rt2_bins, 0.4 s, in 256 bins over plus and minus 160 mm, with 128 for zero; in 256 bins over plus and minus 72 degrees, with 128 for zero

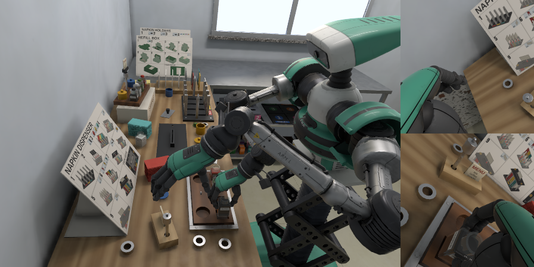R 409 157 75, 0 0 -100, 100 0 0, 35, tips 15 21 124, 24 71 125, 6 71 126, -10 43 56, -22 42 51. L 559 322 303, 0 -1 -100, -100 0 0, 96, tips 15 12 123, 21 -106 124, 4 -106 125, -13 -107 122, -28 -104 102. Base. Camera 587 791 751, -11 -84 -53, -99 8 7

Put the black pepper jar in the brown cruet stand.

0 129 128 122 127 127 129 201 127 128 128 128 128 128 128 128 128 128 128 128 128 128 128 128 128 128 128 128 128 0 128 128 128 128 128 128 128 128 128 128 128 128 128 128 128 128 128 128
